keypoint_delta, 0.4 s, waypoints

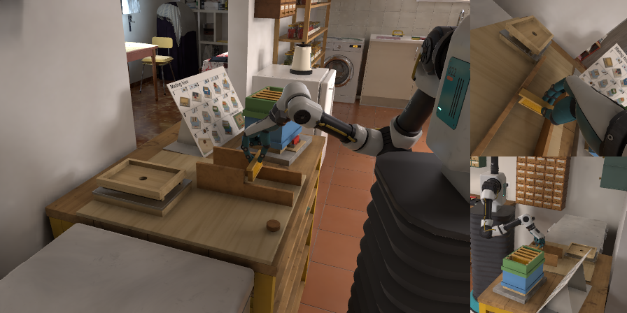R 69 458 985, 0 100 0, -94 0 34, 10, tips 15 35 124, 24 60 126, 7 60 125, -10 40 61, -21 39 55. Base. Camera 572, 1 42 91, 100 -1 0

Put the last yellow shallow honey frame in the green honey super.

R489423530493500505514500502t503526489i497485494m499487494r500501497l500501498 B500500500
